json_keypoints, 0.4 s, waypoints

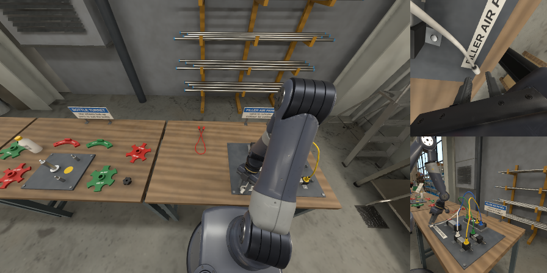R 282 -22 50, -41 16 -90, -69 -70 19, 32. Base. Head 4 50. Camera 18 158 767, 64 4 -77, 7 -100 0
{"arm": {"points": [331.5, -41.6, 157.9, 300.2, -3.9, 45.4, 264.3, -40.1, 55.2]}, "base": [0.0, 0.0, 0.000], "head": [0.067, 0.871]}

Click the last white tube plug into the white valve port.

{"arm": {"points": [333.9, -46.7, 135.3, 302.5, -9.1, 22.7, 266.7, -45.3, 32.6]}, "base": [0.0, -0.1, 0.000]}
